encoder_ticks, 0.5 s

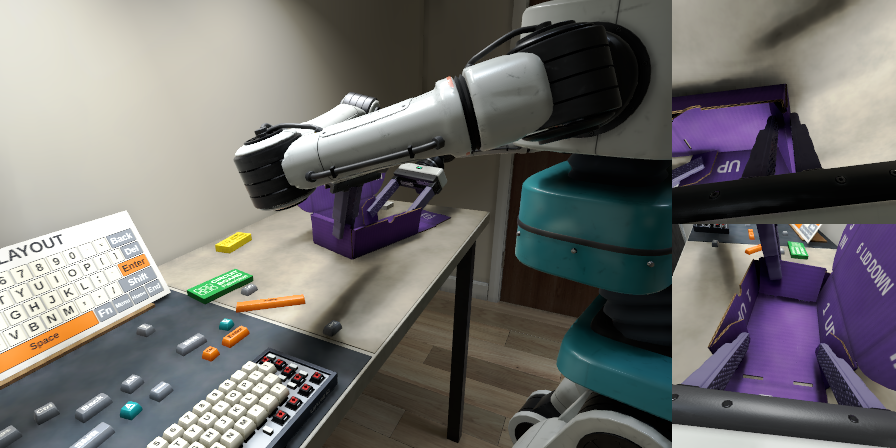R joints 53 43 -64 81 -61 56 -74, 518 -71 38, 6 85 -53, 100 -6 1, 97. L joints 70 33 -74 107 -118 90 -114, 495 105 57, 27 -6 -96, 5 100 -5, 18. Torso joints 328. Base. Camera -109 683 367, 69 -64 -33, -69 -72 -4
2649,2536,1316,2974,1350,2685,1209,97,2846,2423,1203,3262,700,3073,756,18,328,0,0,2048

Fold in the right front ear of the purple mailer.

2649,2535,1316,2973,1350,2684,1208,97,2842,2424,1202,3258,703,3069,751,10,328,0,0,2048
